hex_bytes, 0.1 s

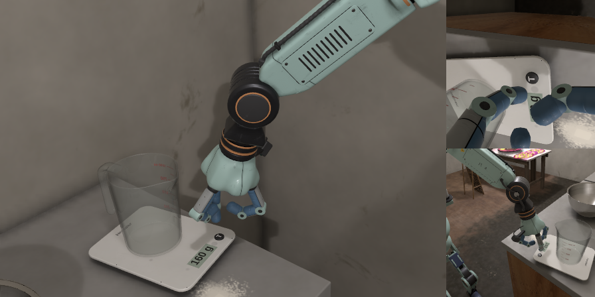R -48 481 690, -29 94 17, 31 26 -91, 10, tips 0 0 146, 17 10 108, -17 10 109. Camera 545, -4 45 89, 100 8 0

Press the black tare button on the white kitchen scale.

80C809836800800800EE5800800800800800800800800800
